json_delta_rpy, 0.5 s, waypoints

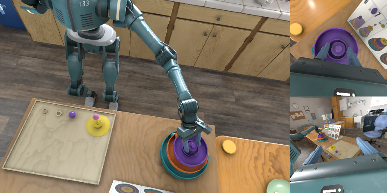R 269 -307 1204, 69 72 -7, 72 -69 9, 110. L 602 639 958, 46 34 -82, 60 -80 1, 56. Base. Camera 881 376 1790, -51 2 -86, -13 99 10

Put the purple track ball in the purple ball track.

{"right": {"position": {"x": -0.2, "y": -0.2, "z": -0.1}}, "left": {"position": {"x": -20.2, "y": -67.3, "z": 68.7}, "rotation": {"roll": 0.2, "pitch": 0.7, "yaw": -8.8}}}
